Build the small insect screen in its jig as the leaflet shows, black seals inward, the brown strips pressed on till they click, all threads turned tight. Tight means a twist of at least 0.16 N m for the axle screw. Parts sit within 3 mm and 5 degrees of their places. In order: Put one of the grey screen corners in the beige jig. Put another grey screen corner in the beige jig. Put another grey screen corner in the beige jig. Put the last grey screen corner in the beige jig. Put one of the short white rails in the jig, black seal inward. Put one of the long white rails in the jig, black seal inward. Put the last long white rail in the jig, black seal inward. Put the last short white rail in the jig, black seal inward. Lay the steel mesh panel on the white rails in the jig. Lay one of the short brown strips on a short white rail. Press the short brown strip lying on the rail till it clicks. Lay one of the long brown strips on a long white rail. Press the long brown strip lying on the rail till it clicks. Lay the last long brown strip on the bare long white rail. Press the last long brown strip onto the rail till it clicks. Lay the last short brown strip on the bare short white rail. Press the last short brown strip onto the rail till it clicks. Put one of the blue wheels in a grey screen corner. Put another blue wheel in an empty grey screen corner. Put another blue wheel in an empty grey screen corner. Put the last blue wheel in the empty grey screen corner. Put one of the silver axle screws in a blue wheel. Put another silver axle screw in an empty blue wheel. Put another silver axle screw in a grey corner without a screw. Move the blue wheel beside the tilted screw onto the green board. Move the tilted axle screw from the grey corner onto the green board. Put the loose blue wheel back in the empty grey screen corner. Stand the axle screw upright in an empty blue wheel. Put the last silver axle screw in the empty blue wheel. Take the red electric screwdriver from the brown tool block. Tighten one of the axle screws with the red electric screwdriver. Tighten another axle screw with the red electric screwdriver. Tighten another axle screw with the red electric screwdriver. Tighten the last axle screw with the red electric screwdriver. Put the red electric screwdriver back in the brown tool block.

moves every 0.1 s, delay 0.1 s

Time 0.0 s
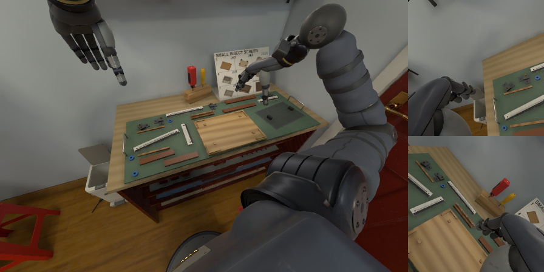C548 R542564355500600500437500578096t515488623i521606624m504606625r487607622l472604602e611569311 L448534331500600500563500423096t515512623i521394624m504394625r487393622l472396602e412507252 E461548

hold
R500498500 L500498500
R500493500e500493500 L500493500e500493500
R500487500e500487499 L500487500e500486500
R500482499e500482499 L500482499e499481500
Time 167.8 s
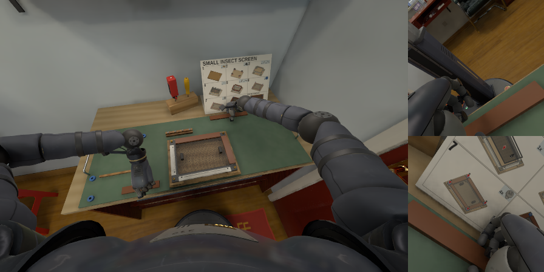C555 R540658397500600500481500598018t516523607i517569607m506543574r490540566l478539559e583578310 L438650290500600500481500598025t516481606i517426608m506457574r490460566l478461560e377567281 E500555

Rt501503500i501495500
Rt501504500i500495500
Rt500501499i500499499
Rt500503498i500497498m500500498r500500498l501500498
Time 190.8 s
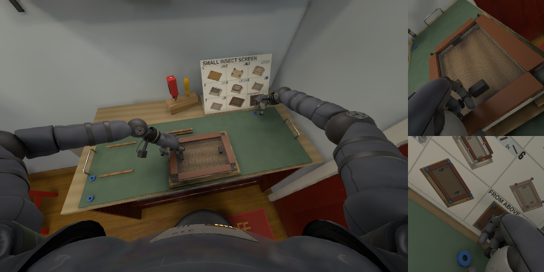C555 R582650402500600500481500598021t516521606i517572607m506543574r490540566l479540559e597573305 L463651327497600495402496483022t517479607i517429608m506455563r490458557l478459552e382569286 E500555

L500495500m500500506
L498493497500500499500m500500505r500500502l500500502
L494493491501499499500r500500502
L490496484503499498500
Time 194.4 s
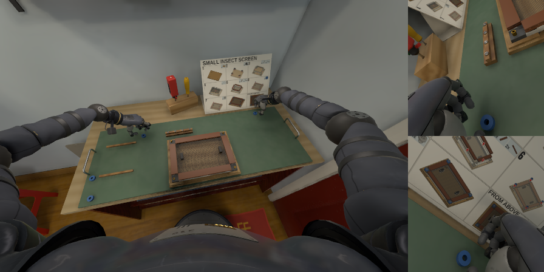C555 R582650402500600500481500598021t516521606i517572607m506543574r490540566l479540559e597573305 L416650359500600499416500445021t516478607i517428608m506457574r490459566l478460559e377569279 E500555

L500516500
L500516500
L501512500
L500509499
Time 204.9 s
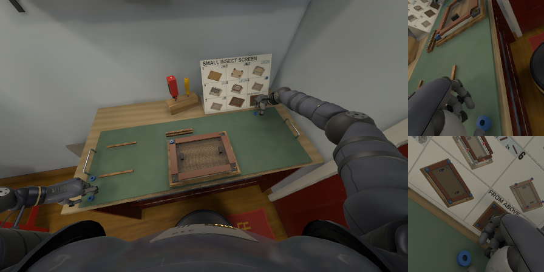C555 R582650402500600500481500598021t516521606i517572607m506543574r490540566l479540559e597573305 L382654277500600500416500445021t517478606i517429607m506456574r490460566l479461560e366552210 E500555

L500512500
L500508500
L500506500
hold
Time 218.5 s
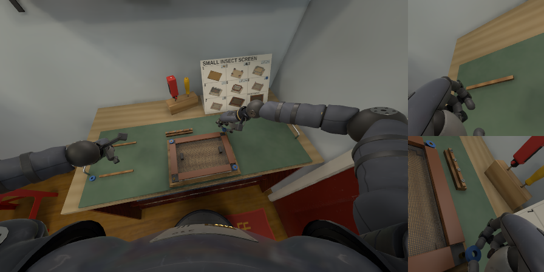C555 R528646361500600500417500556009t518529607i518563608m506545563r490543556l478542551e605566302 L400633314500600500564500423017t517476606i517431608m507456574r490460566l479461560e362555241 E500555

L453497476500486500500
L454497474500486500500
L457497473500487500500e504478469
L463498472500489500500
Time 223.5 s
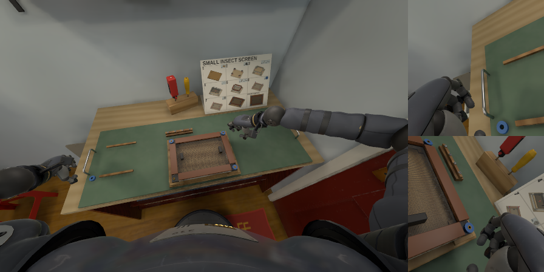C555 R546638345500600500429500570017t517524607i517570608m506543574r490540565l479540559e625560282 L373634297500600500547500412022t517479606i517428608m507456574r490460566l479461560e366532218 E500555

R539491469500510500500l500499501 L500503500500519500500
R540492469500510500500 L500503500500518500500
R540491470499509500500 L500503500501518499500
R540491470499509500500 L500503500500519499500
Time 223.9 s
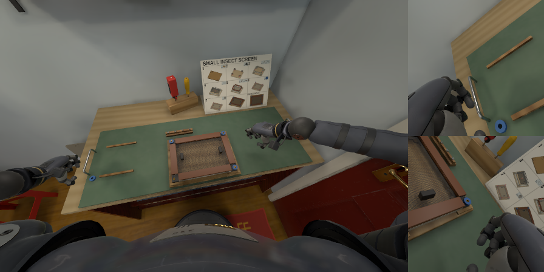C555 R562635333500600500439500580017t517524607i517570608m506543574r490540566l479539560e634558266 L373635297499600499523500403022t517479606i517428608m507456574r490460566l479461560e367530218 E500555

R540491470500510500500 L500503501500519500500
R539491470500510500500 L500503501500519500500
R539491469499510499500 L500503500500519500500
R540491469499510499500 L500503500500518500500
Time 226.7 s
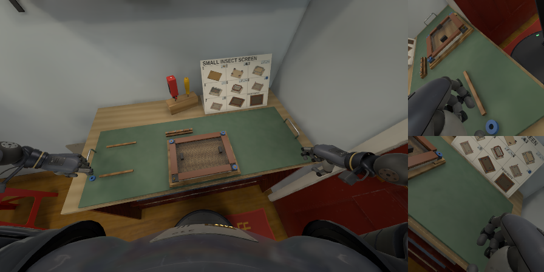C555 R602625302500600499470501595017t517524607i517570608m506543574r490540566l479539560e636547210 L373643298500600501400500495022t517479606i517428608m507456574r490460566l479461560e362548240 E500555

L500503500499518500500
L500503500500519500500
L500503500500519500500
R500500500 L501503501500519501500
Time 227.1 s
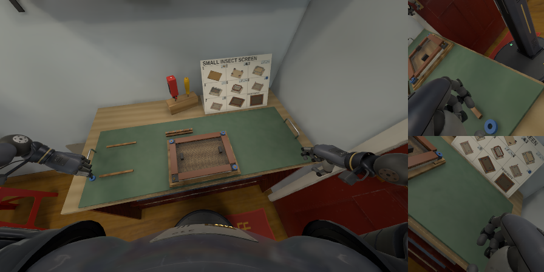C555 R602625302500600499470501595017t517524607i517570608m506543574r490540566l479539560e636547211 L373645298500600500403500523022t517479606i517428608m507456574r490460566l479461560e363564239 E500555

L501503501500519501500
L500503500500519500500
L500504500500519500500
L501503500500519500500
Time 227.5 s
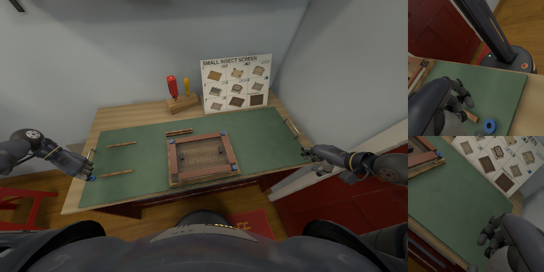C555 R602625302500600499470501595017t517524607i517570608m506543574r490540566l479539560e636547210 L373646298500600500414500550022t517479606i517428608m507456574r490460566l479461560e365573242 E500555

L501503500499519500500
L500503500499518500500
L500503500500518500500
L500503500500519500500
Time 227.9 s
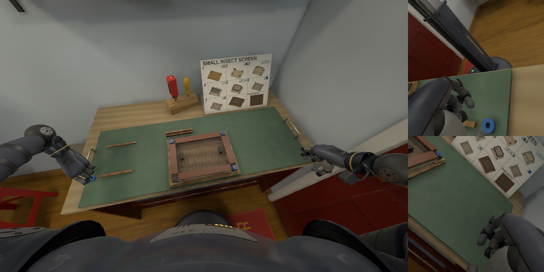C555 R602625302500600499470501595017t517524607i517570608m506543574r490540566l479539560e636547210 L374647298500600500429500570022t517479606i517428608m507456574r490460566l479461560e367576245 E500555

L501503500500519500500
L501503501500519501500
L500503501500519501500e500496507
L500503500500518500500
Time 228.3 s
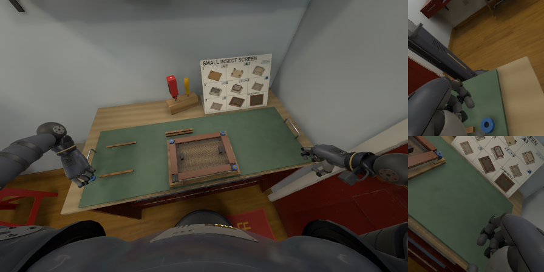C555 R602625302500600499470501595017t517524607i517570608m506543574r490540566l479539560e636547211 L374649298500600500452500588022t517479606i517428608m507456574r490460566l479461560e368579248 E500555

L500503500500518500500
L501504500500518500500
L500502500500511500500
hold
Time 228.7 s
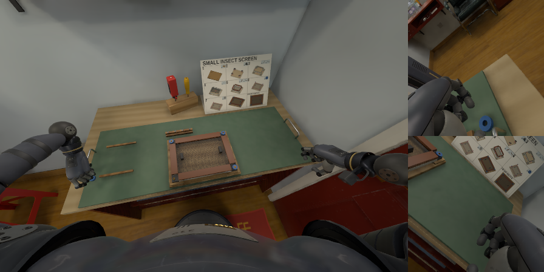C555 R602625302500600499470501595017t517524607i517570608m506543574r490540566l479539560e636547211 L374650298500600500481500598022t517479606i517428608m507456574r490460566l479461560e368578251 E500555

L500500500500500500500
hold
L500501500
L500508499
L500515499
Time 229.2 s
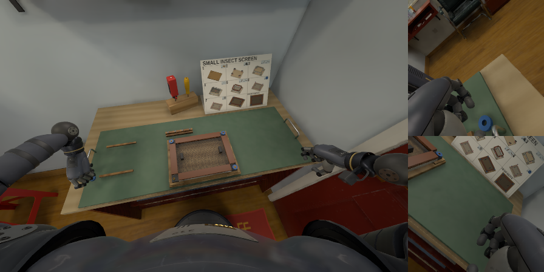C555 R602625302500600499470501595017t517524607i517570608m506543574r490540566l479539560e636547211 L374651298500600500482500598022t517479606i517428608m507456574r490460566l479461560e368578251 E500555

L500515500
L499512500
L500509500
L500506500
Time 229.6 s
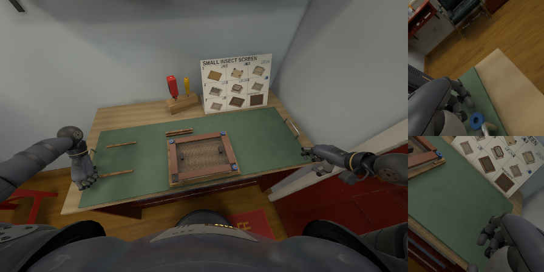C555 R602625302500600499470501595017t517524607i517570608m506543574r490540566l479539560e636547210 L373657298500600500481500598022t517479606i517428608m507456574r490460566l479461560e370581252 E500555

L500503500
hold
Li499500500
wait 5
Lt500495500i500505500
hold
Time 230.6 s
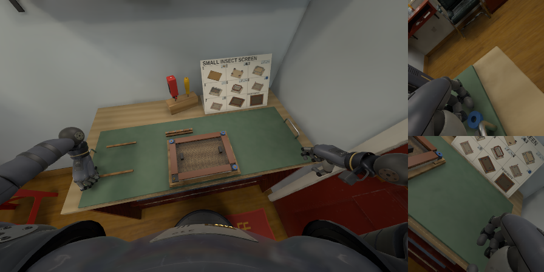C555 R602625302500600499470501595017t517524607i517570608m506543574r490540566l479539560e636547211 L374658298500600500482500598022t517479606i517428607m507456574r490460566l479461560e370582252 E500555

hold
Lt500498500i500505500
hold
Lt500498500i500505500
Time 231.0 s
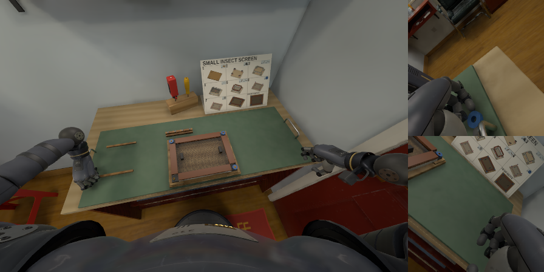C555 R602625302500600499470501595017t517524607i517570608m506543574r490540566l479539560e636547210 L374658298500600500482500598013t517473606i517434608m507456574r490460566l479461560e370582252 E500555

Lt501497500i501505500
Lt500498500i500502500
Lt500499499i500501499
Lt500497498i501503498m500500497r500500498l500499498
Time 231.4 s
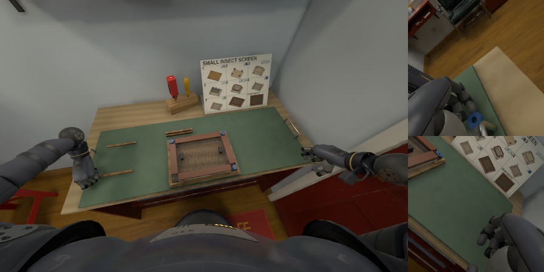C555 R602625302500600499470501595017t517524607i517570608m506543574r490540566l479539560e636547211 L374658298500600500482500598011t517472607i518437608m507456574r490460566l479461560e370582252 E500555

Lt500495498i501506497r500500497l501500497
Lm500500497l501500497
Lt500495498i501508497m500500497r500500497l501500497
Lm500500497r500500497
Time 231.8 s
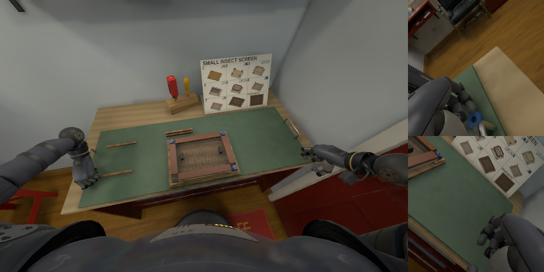C555 R602625302500600499470501595017t517524607i517570608m506543574r490540566l479539560e636547211 L374658298500600500482500598010t517471606i518437608m507456571r490460563l479461557e370582252 E500555

L500496500m500500497l500500498
L500489500m500500497r500500497l500500498
L502481500500499500500
L507474499500496500500m500500497r499499497l500499498
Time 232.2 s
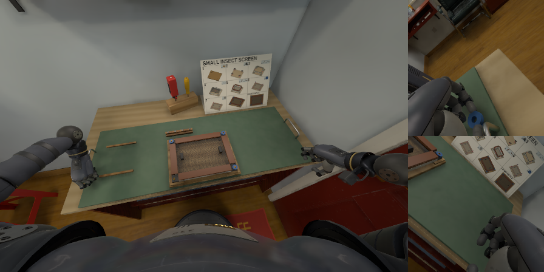C555 R602625302500600499470501595017t517524607i517570608m506543574r490540566l479539560e636547210 L374654298500600500481500598010t517471607i518437608m507456566r491460559l479461553e369580251 E500555

L518473499500493500500e494484497
L534479500500490500500e496488500
L546487500500488499500m500499498r500499499l500499499
L550495499500488499500
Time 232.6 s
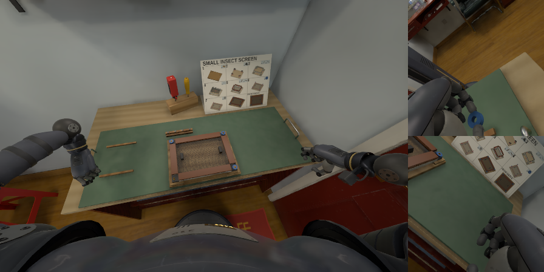C555 R602625302500600499470501595017t517524607i517570608m506543574r490540566l479539560e636547211 L385645298499600500470499595010t517471607i518437608m507456564r490459557l479460552e367575250 E500555

L552499499500488500500
L552500500500488500500r500499499l500499499
L551500500500489499500
L551500500500489499500
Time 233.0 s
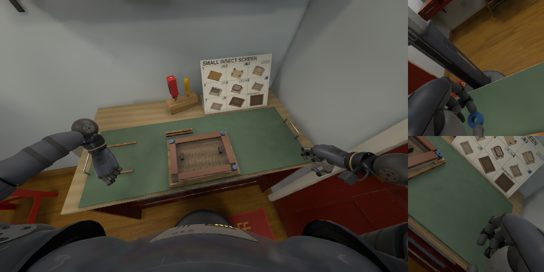C555 R602625302500600499470501595017t517524607i517570608m506543574r490540566l479539560e636547211 L410644298499600500451499587010t517471607i518437608m507455563r490458556l478458551e370581253 E500555

L551500499500488499500
L551500499500488499500
L551500499500488500500
L551500500500488500500
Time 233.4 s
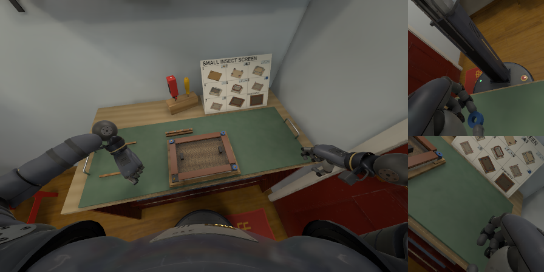C555 R602625302500600499470501595017t517524607i517570608m506543574r490540566l479539560e636547211 L433644298499600500437499577010t517471607i518437608m507455563r490458556l478458551e375590257 E500555

L552500500500488499500
L551500500500488499500
L549499499500489500500
L547499499500489500500
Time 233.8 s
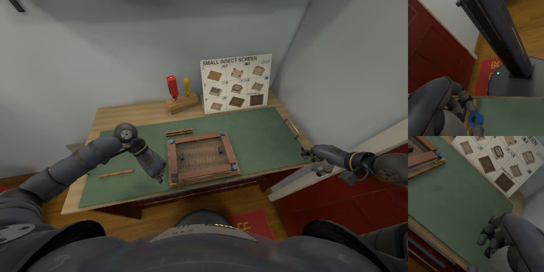C555 R602625302500600499470501595017t517524607i517570608m506543574r490540566l479539560e636547211 L455644298499600500424500565010t517471607i518437608m507455563r490458556l478458551e384599263 E500555

L540501499500491499500
L530504500500493499500
L518505500
L507503500500498500500
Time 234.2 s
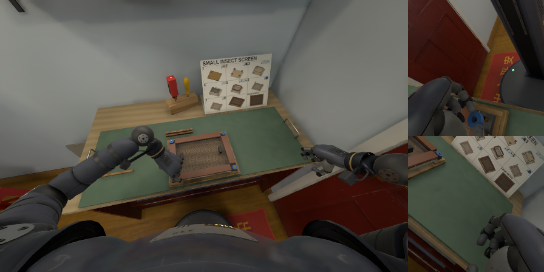C555 R602625302500600499470501595017t517524607i517570608m506543574r490540566l479539560e636547210 L469645297500600500418500557010t517471607i518437608m507455563r490458556l478458551e391606266 E500555

hold
hold
hold
hold
L498506496
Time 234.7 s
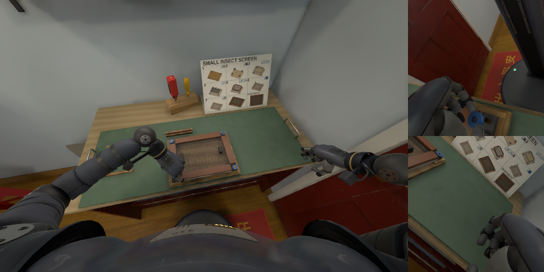C555 R602625302500600499470501595017t517524607i517570608m506543574r490540566l479539560e636547211 L470646298500600500417500556010t517471607i518437608m507455563r490458556l478458551e391606266 E500555

L496511494
L497509496501500499500
L499505499
L499503499
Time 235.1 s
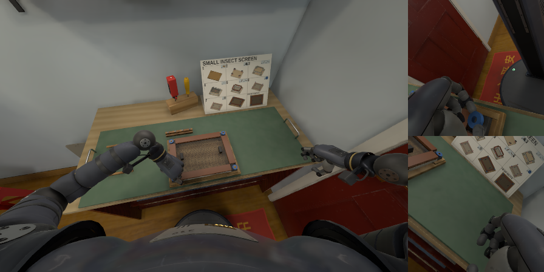C555 R602625302500600499470501595017t517524607i517570608m506543574r490540566l479539560e636547211 L469649296500600500417500556010t517471607i518437608m507455563r490458556l478458551e390606263 E500555

L500502499
hold
L501501500
L501501501
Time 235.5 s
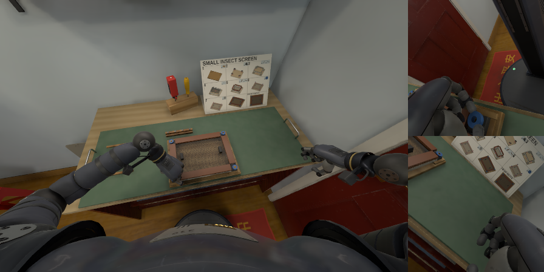C555 R602625302500600499470501595017t517524607i517570608m506543574r490540566l479539560e636547211 L468650296500600500417500556010t517471607i518437608m507455563r490458556l478458551e390606263 E500555

hold
L500500501
L499500501
L499501500
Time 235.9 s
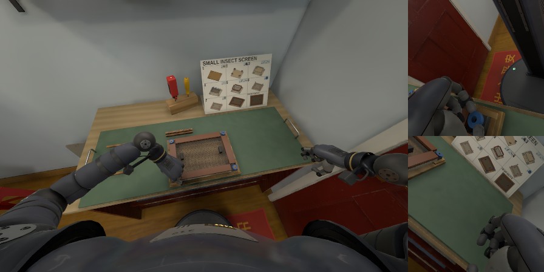C555 R602625302500600499470501595017t517524607i517570608m506543574r490540566l479539560e636547211 L469650296500600500417500556010t518471607i518437608m507455563r490458556l478458551e390606263 E500555

hold
L500501499
hold
hold
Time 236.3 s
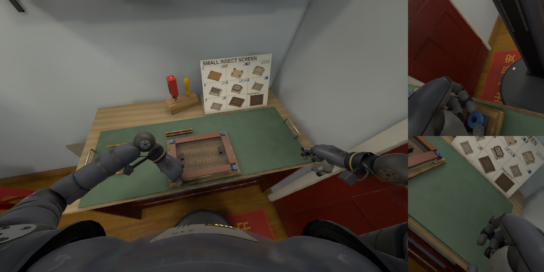C555 R602625302500600499470501595017t517524607i517570608m506543574r490540566l479539560e636547210 L469650296500600500417500556010t518471607i518437608m507455563r490458556l478458551e390606263 E500555

L500500500
hold
hold
L500502500
L500504500
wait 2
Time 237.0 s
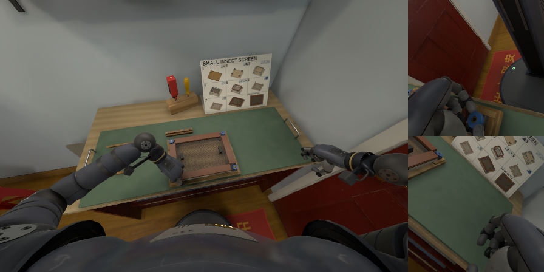C555 R602625302500600499470501595017t517524607i517570608m506543574r490540566l479539560e636547211 L469651296500600500417500556010t518471607i518437608m507455563r490458556l478458551e390606263 E500555

hold
Lt500497499i501504499
Lt500499500i500501500
Lt500502500i500499500
Lt500503500i500497499
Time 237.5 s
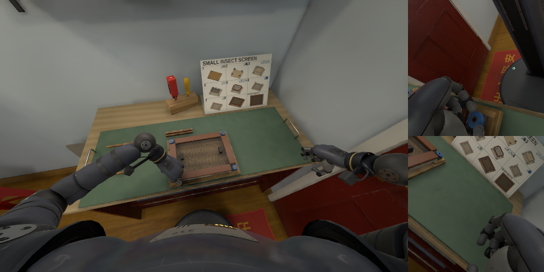C555 R602625302500600499470501595017t517524607i517570608m506543574r490540566l479539560e636547211 L469651296500600500417500556011t518472607i518436609m507455563r490458556l478458551e390606263 E500555

Lt500504500i500496499
Lt499505500i499495500m500501503r500501502l500501501
Lt499502499i499496500m500501507r500503503l501503503
Lm500502507r500501506l500501504
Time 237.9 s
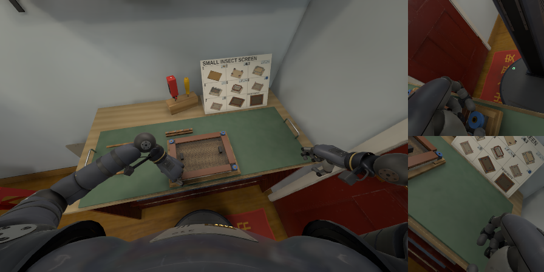C555 R602625302500600499470501595017t517524607i517570608m506543574r490540566l479539560e636547211 L469651296500600500417500556018t517477607i517431608m507456566r490459558l478459552e390606263 E500555

L500495501m500500507r500501504l500501503
L500486501500498500500r500500503l501501505
L498480509500495500500m499500503r500500502
L494481523500491501500r500500502l501500504
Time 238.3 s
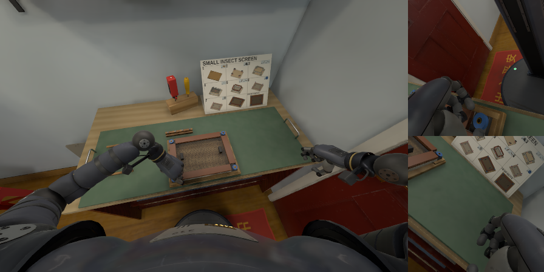C555 R602625302500600499470501595017t517524607i517570608m506543574r490540566l479539560e636547211 L468646298500600501415500553018t517476606i517430608m506456573r490460562l479461557e389605264 E500555

L491486535499488500500m500500501r500500502l500500502
L489494543500486500500r500500502
L488499547500485500500r500500502
L488500548500484500500e508501512
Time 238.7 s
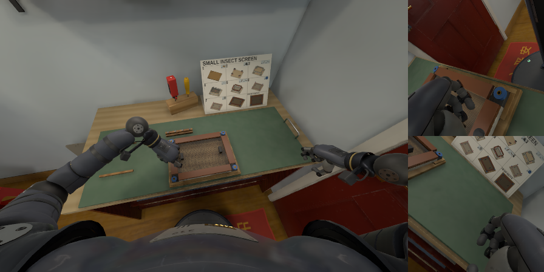C555 R602625302500600499470501595017t517524607i517570608m506543574r490540566l479539560e636547210 L464643313500600500407500537018t517476606i517430608m506456574r490460565l479461559e390603268 E500555

L488500548500484500500
L488500547501485500500
L488499547501485500500
L487500547501485501500
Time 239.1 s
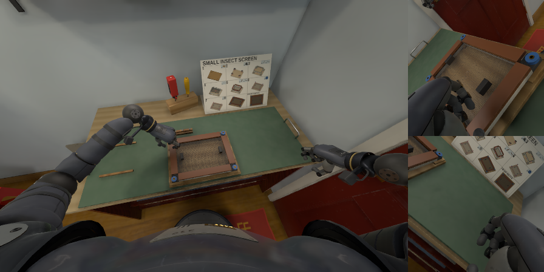C555 R602625302500600499470501595017t517524607i517570608m506543574r490540566l479539560e636547210 L458642336500600499401500511018t517476606i517430608m506456574r490460566l479461559e394603276 E500555

L488501548501485501500
L488502547501485500500
L490507540501486500500
L493515529501488500500
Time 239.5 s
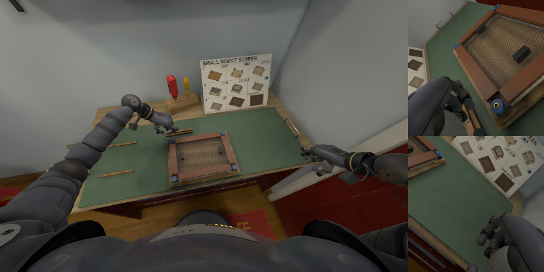C555 R602625302500600499470501595017t517524607i517570608m506543574r490540566l479539560e636547210 L453643355500600500400500491018t517476606i517430608m506456574r490460566l479461559e399601283 E500555

L495516517500492500500
hold
L500502501501499501500
hold
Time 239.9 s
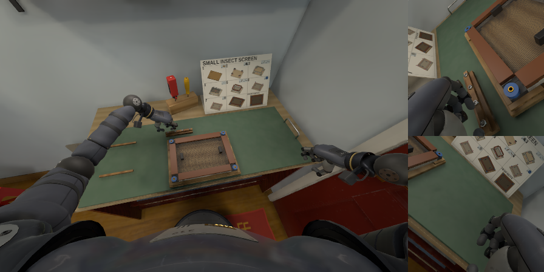C555 R602625302500600499470501595017t517524607i517570608m506543574r490540566l479539560e636547210 L452648361500600500402500481018t517476606i517430608m506456574r490460566l479461559e402601286 E500555

hold
L499505500t500499500i500501500
L499510501t500497500i500503499m500500499r500500499l500500499
L500511501i500503500m500500501r500500501l500499500
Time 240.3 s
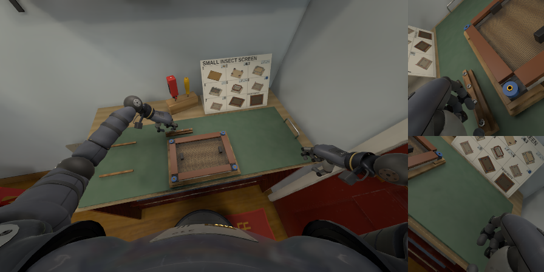C555 R602625302500600499470501595017t517524607i517570608m506543574r490540566l479539560e636547210 L452650361500600500402500481016t517475606i517431608m506456574r490460566l479461559e403602286 E500555

L500508500t500499500i500501500m500500501r499500500
L500504499t501497499i501503499m500500499r500499499l500500499
L500501500t501500500i500501500m499500500r500499500l500501500
L500500500t500499500i500503500m500500499
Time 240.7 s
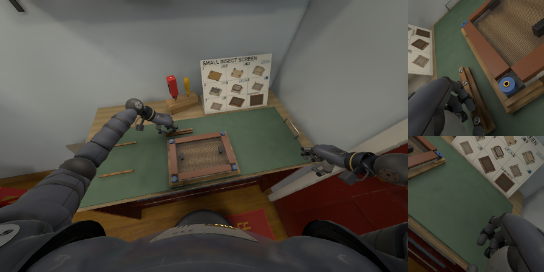C555 R602625302500600499470501595017t517524607i517570608m506543574r490540566l479539560e636547211 L452653361500600500402500481012t517472606i518434607m506456573r490459565l478461559e404602285 E500555

Lt500499501i500501501m500500501r500500501
Lt500499500i500502500l501499500
Lt500498499i500502499m500500498r500500498l501499498
Lt500498499m500500497r500500497
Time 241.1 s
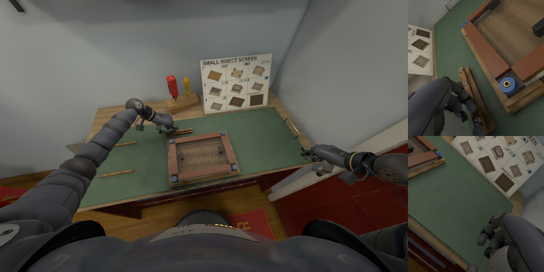C555 R602625302500600499470501595017t517524607i517570608m506543574r490540566l479539560e636547211 L452653361500600500402500481010t517471606i518436607m506457574r490459565l479461559e403602285 E500555

Li500502500m500500497r500500497l500500497
Lt500499501m500500502r500501502l500500502
Lt500496501i500504501m500500503
Li500504501
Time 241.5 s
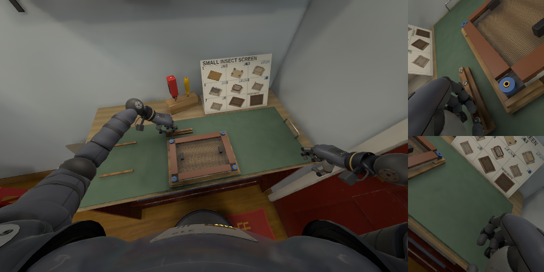C555 R602625302500600499470501595017t517524607i517570608m506543574r490540566l479539560e636547211 L452653361500600500402500481007t517469606i518438608m506457573r490460565l479461559e403602285 E500555

Lt500496500i500505500l500500501
Li501505500
Lt500498500i501505500
Lt500503500i501505500
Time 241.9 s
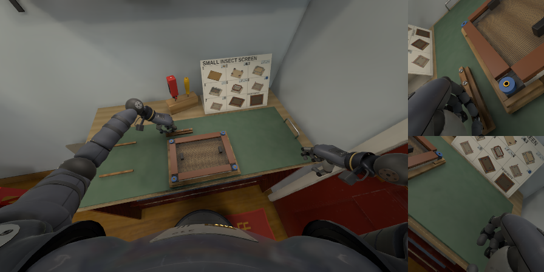C555 R602625302500600499470501595017t517524607i517570608m506543574r490540566l479539560e636547210 L452653361500600500402500481000t517465606i519443608m506457574r490460566l479461560e403602285 E500555

Lt500501499i500501499
Lt501499498i500501498m500500498r500499498l500500498
Lt500498499m500500497r500500497
Lt500498500i500502500m500500497r500500497l500500497
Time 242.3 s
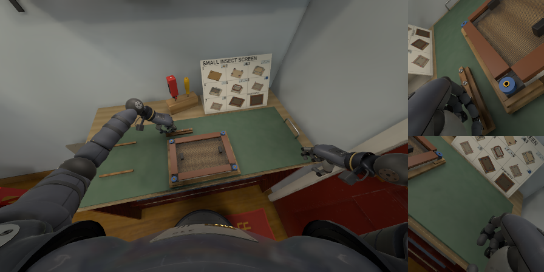C555 R602625302500600499470501595017t517524607i517570608m506543574r490540566l479539560e636547210 L452653361500600500402500481000t518466605i519445607m506456572r490460564l479461558e404602285 E500555

L500498500i500502500m500500497r500500497
L500495500m500500497l501499498
L500491500t500497499i500503499r500499498
L500487500
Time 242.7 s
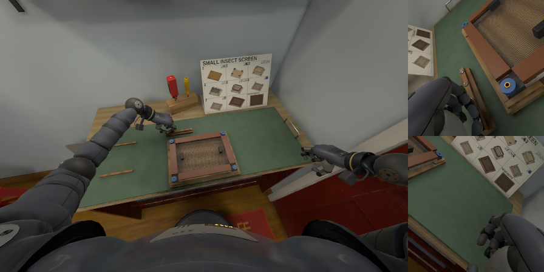C555 R602625302500600499470501595017t517524607i517570608m506543574r490540566l479539560e636547210 L452651361500600500402500481000t517466606i519445608m507456569r490460561l479460556e403602285 E500555

L502484496
L505482489
L509484480
L513490472
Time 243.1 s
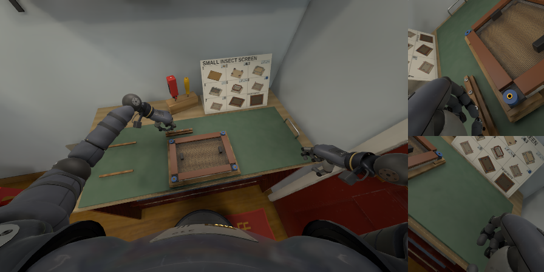C555 R602625302500600499470501595017t517524607i517570608m506543574r490540566l479539560e636547210 L454643356499600500402500481000t517466607i519445608m507456568r490459561l479460555e399601283 E500555

L514498470e492509482
L511506477
L507508486
L503505494
